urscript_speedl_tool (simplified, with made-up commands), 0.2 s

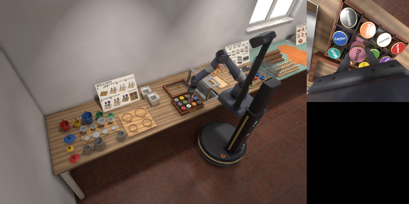R 419 1390 1439, 0 100 1, -31 0 -95, 49. Base. Camera 1510, 1 72 70, 100 -1 0

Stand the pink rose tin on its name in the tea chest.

speedl(in_tool([0.005, -0.001, 0.124, 0.02, 0.05, 0.00]), a=5)
rq_move(165)
set_base([0.000, 0.000, 0.00])
